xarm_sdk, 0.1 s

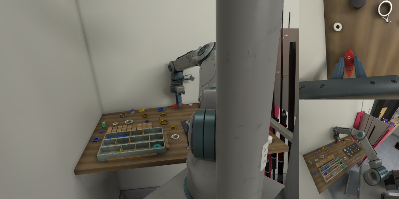R 599 -410 36, -1 0 -100, -89 47 1, 22. Base. Camera -170 331 485, 77 -53 -35, -60 -79 -12
arm.set_servo_cartesian([598.6, -410.2, 35.7, 179.6, 0.0, -117.7])
arm.set_gripper_position(172)
base.move(0.0, 0.0, 0.0)

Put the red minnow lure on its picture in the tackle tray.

arm.set_servo_cartesian([596.5, -402.8, 60.5, 179.6, 0.0, -114.7])
arm.set_gripper_position(128)
